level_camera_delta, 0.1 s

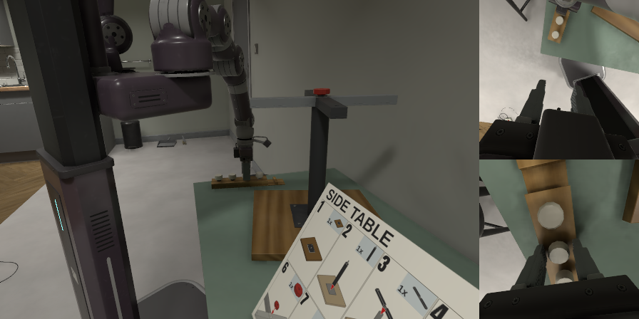R 10 437 1110, 0 100 -1, 7 -1 -100, 43. L -158 98 1061, 1 100 0, 21 0 -98, 43. Base. Camera 478, -1 32 95, 100 4 0

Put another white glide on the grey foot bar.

R500500500500501500483 L500500500 B500500500
